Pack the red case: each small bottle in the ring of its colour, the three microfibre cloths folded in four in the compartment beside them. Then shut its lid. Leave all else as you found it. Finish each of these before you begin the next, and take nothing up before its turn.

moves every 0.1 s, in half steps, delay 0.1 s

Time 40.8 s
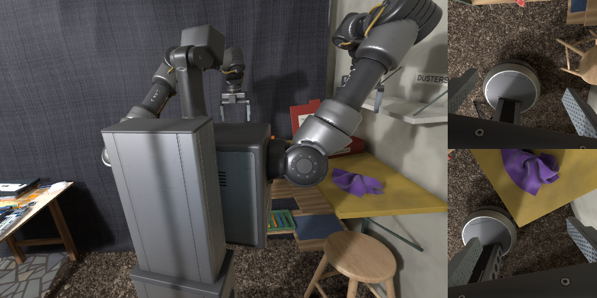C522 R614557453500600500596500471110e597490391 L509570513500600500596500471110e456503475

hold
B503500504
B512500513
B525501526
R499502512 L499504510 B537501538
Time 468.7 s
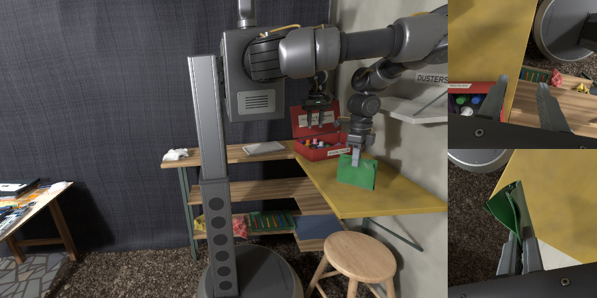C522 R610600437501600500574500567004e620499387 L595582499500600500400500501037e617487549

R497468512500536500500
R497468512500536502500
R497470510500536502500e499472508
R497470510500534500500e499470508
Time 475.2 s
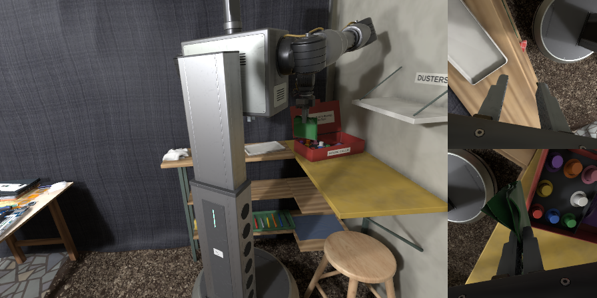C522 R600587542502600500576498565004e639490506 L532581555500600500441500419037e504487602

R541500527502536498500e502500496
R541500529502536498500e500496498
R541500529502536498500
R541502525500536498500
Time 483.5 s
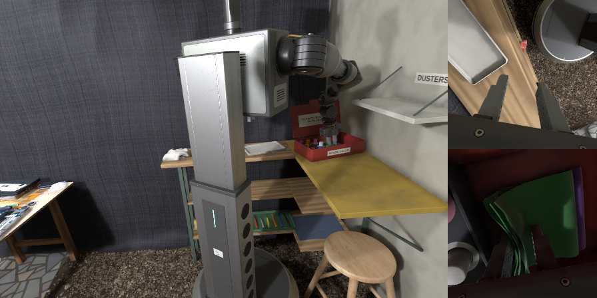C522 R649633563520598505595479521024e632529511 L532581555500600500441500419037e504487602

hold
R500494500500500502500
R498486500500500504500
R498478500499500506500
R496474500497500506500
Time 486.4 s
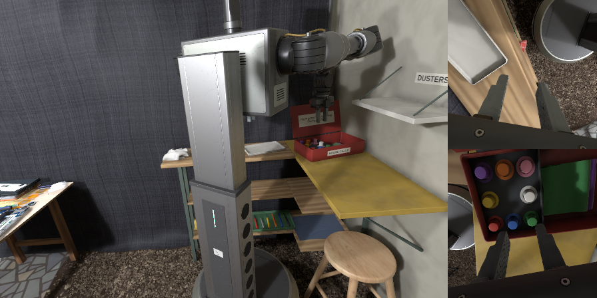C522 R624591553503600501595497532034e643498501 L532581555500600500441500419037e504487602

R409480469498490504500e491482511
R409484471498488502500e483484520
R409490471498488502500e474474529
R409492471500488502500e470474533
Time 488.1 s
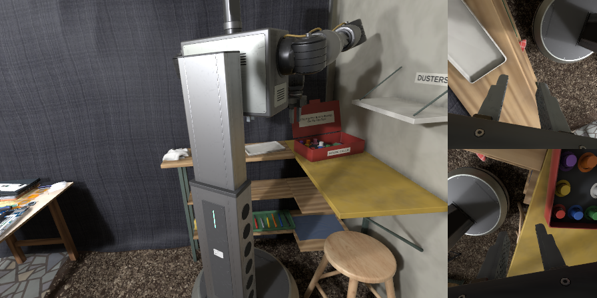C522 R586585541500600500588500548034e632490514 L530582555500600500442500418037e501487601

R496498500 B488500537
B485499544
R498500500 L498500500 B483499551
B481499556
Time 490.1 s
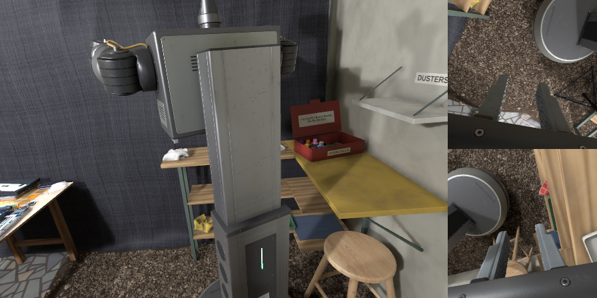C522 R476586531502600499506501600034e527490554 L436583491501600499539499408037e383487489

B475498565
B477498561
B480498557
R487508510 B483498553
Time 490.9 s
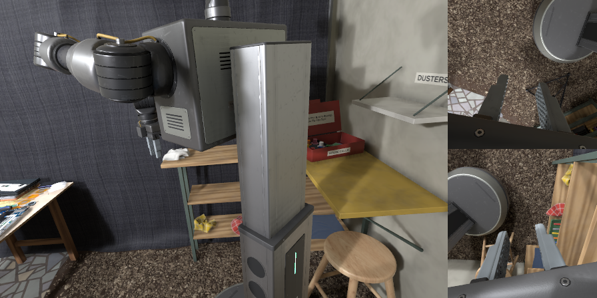C522 R453586503501600500472500596034e490490543 L428582451500600500568500427037e377487433

L498502504 B493499518
B497499512
B501499505
B509499497
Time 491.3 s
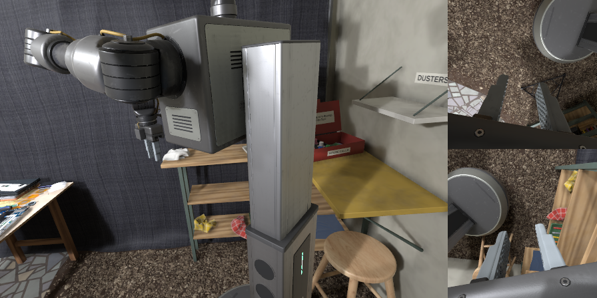C522 R451585498500600500467500594034e486490540 L429582445500600500571500430037e378487424

B519499488
B531498482
B542499479
R495504507 L495504509 B552499473
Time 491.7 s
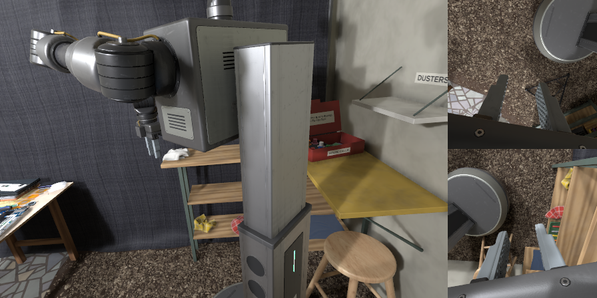C522 R451585505500600500472500596034e488490546 L427581453500600501568501426037e374487436

B558498466
R500500502 B562498459
B567498455
B570498454
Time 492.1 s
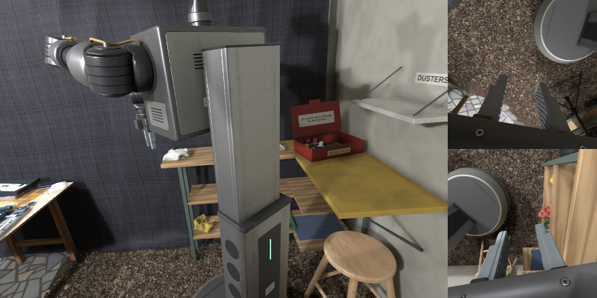C522 R448584528499600500482500598034e487490564 L418580480500600501559501419037e362487467

B568498455
B564499457
R515492492 B556499460
B549499462
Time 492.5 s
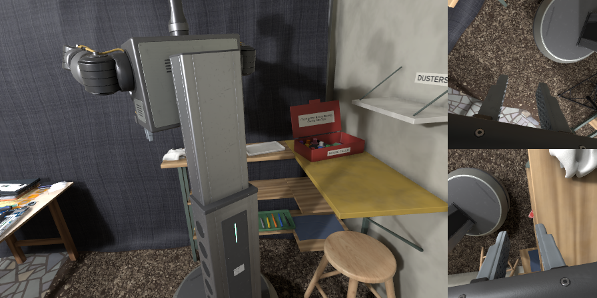C522 R440586559502600499496501600034e490490587 L403583515502600499548498412037e353487508

B540499468
B530500477
B519500486
B508500494
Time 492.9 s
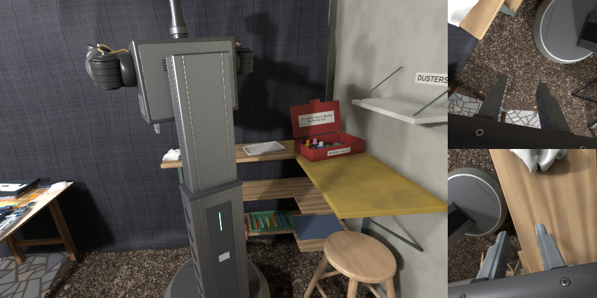C522 R450586577499600499506501600034e496489601 L409581537499600500538500408037e353486537

R478502499
hold
hold
hold
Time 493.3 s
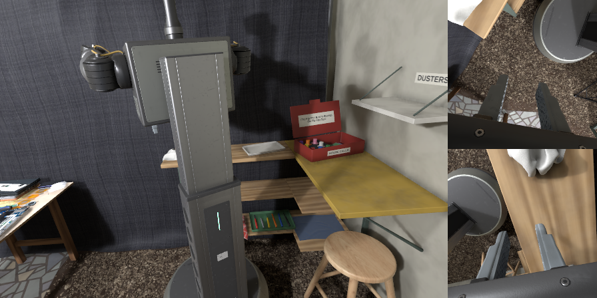C522 R446585577501600500507500600034e496490602 L405582538501600500538500407037e351487539

hold
L497498490
hold
hold
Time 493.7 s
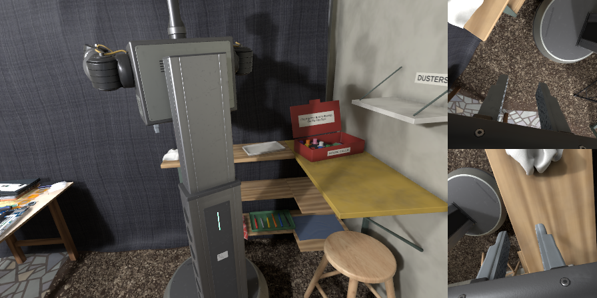C522 R448585577500600500507500600034e496490602 L407581538500600500538500407037e352487539

hold
hold
L495510509500502498500
L487520523502506496500
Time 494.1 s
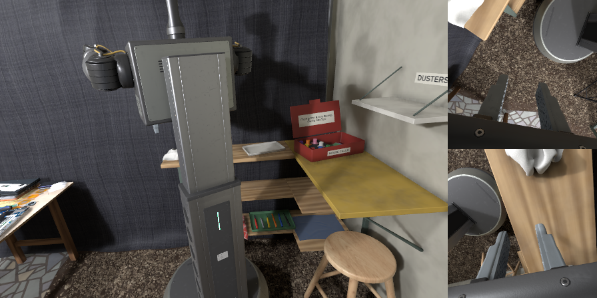C522 R447585578500600500507500600034e496490602 L406582538500600500538500407037e351487539

L477536542503510492500
L473546555503512490500
L468552563501514490500
L470550563503514488500
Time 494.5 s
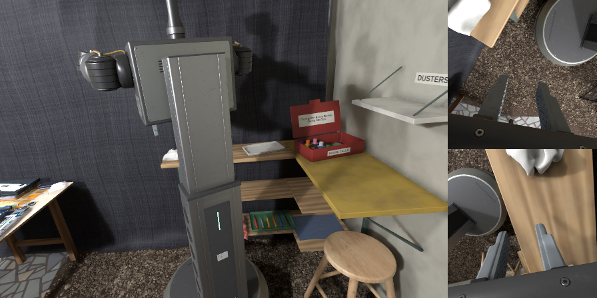C522 R447585578500600500507500600034e496490602 L402588546505600501532499405037e345494536

L470550563505514489500
Re500500500 L470550561505514489500e480538485
L472550561503514490500
L472550563503512490500
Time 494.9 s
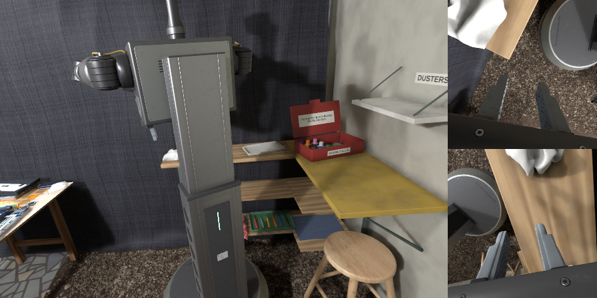C522 R447585578500600500507500600034e496490602 L396599559513599502522499403037e339503532

L479552560503514490500
L483552556503514488500
L493548545503516490500
L498544536503516492500
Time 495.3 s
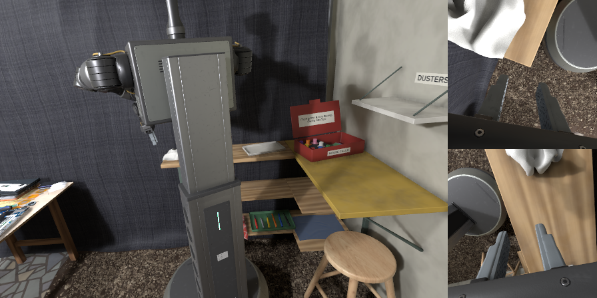C522 R447585578500600500507500600034e496490602 L391609572520598501513499401037e339511532

L504542531503518492500
L506542531501518492500
L508544531501518492500
L509544529501518492500
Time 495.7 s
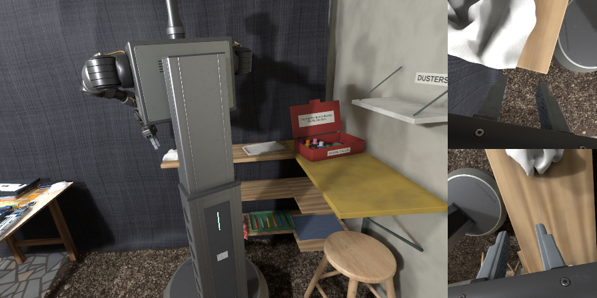C522 R447585578500600500507500600034e496490602 L391618579526597499500499400037e344518535

L505538523501514494500
L504526517502510496500
L501512506502506498500
L502504502
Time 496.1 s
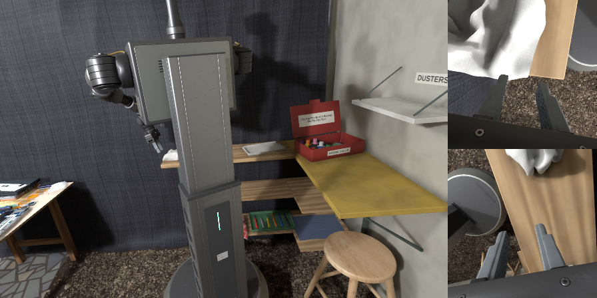C522 R447585578500600500507500600034e496490602 L392626584530595496489500401037e352524539

hold
hold
L500498498
hold
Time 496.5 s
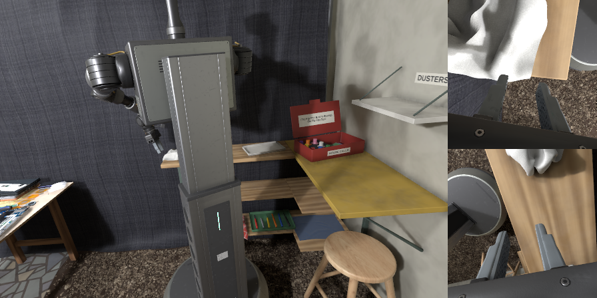C522 R447585578500600500507500600034e496490602 L393627585530595496488500401037e352524539

hold
L499500494
hold
hold
hold
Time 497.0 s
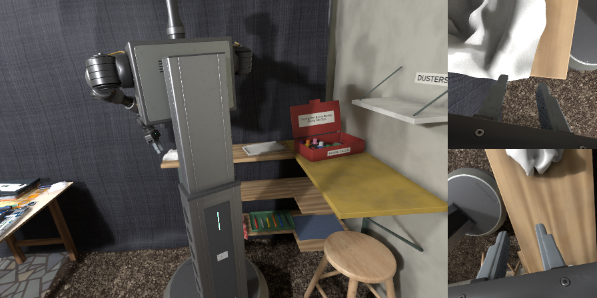C522 R447585578500600500507500600034e496490602 L392626584530595497488500401037e352524539

R504504497 L502504498500500504495
R509510495 L506508499501500508488
R513518493500498500500 L512514497502502516500
R517522494 L516520498504502521493
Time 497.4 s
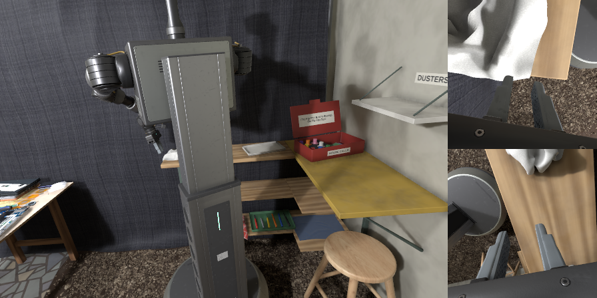C522 R448587577500600500507500600034e496490602 L393628585527596497488500401025e353524539

R517524492500496500500 L516522498503502523500
R517524492 L514522498503502523493
R517524492 L514520498503504523500e550504520
R519524492502498500500 L514522498503504523500e556504521
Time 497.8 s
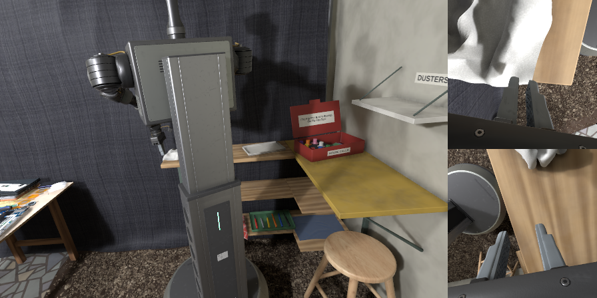C522 R451592576500600500505500600034e498494603 L396632584511599499487500401011e361525543

R519524490 L512520497502502518500
R519524490500498500500 L510518497503500512500
R517524492500496500500 L504514497501500506500
R517524492 L498514498500500502503
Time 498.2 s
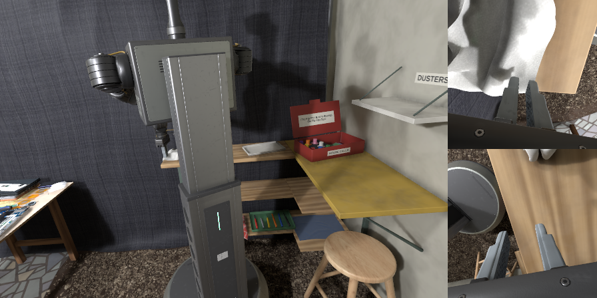C522 R455597575500600500503500600034e500498604 L399636584500600500485500401011e370527546

R517524492500498500500 L498514498
R517524492500498500500 L500514498
R513520493 L502512498502500500497
R511514493 L500508498
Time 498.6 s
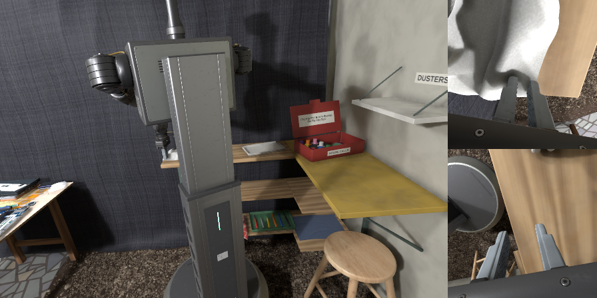C522 R459602574500600500501500600034e502503604 L398639584500600500485500401014e371529546

L500504498500500500500
hold
hold
hold
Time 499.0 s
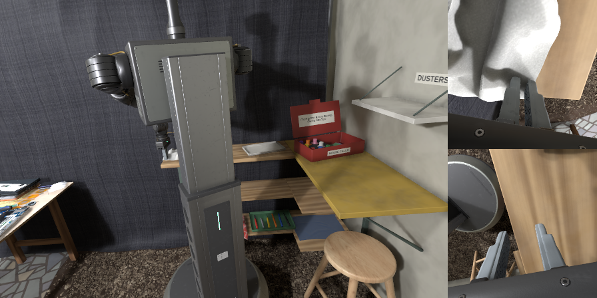C522 R460603573500600500501500600034e502505604 L398640584500600500485500401008e372530545

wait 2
L506502497
L513502495
L521502494
L527502493
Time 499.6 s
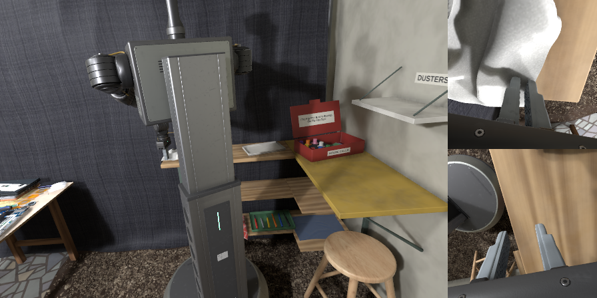C522 R460603573500600500501500600034e502505604 L400640584500600500485500401008e372530546

L529502493
R502500498 L531502494
L531502494
L531502492
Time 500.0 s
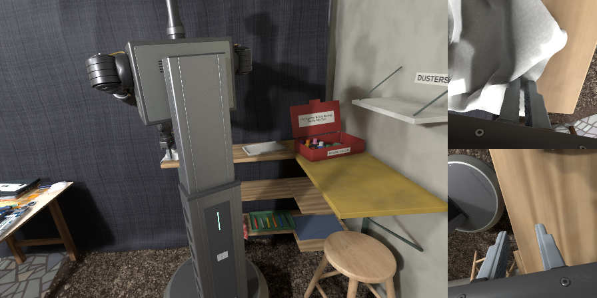C522 R460603573500600500501500600034e502505604 L406640583500600500485500401008e375531546

L529502491
L531502492
R498500498 L531502494
L529502493
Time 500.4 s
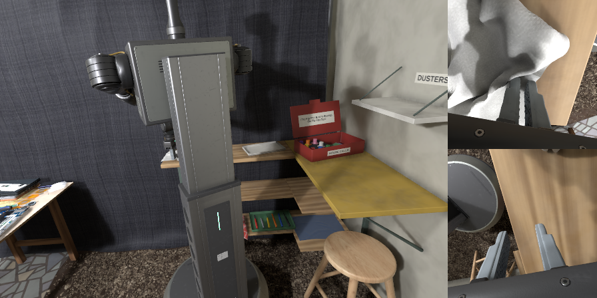C522 R460603573500600500501500600034e503505605 L411640582500600500485500401008e379531547

L529502493e514512498
L529502493e516516498
L525502493
L517502494
